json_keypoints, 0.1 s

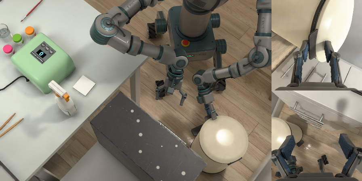R 541 -235 664, 49 -18 -85, -35 -94 0, 96. L 535 16 369, 75 24 -62, 58 20 79, 36. Base. Camera 1039 -425 2012, -39 3 -92, 11 99 -1
{"right": {"points": [482.0, -213.5, 766.1, 561.3, -181.1, 664.1, 520.6, -289.5, 663.7]}, "left": {"points": [445.5, -13.4, 443.0, 551.5, 21.7, 390.9, 518.6, 10.2, 346.6]}, "base": [0.0, 0.0, 0.000]}

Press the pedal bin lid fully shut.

{"right": {"points": [481.9, -213.6, 765.9, 561.3, -181.2, 663.9, 520.5, -289.5, 663.5]}, "left": {"points": [445.3, -12.4, 439.1, 551.2, 22.3, 386.4, 518.2, 10.8, 342.5]}, "base": [0.0, -0.1, 0.000]}
